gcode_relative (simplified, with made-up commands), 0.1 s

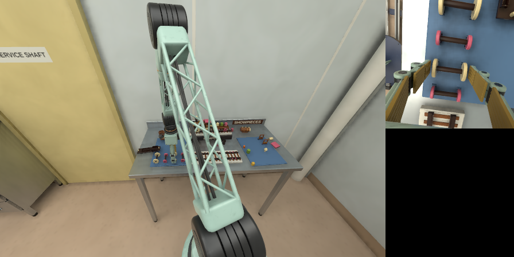R 562 -353 946, 0 0 -100, 63 -78 0, 92. Base. Camera 31 138 1691, 48 -67 -57, -81 -58 0

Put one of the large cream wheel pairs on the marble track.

G91 G1 X0.0 Y0.0 Z0.0 A0.0 B0.0 C0.0 S70.5
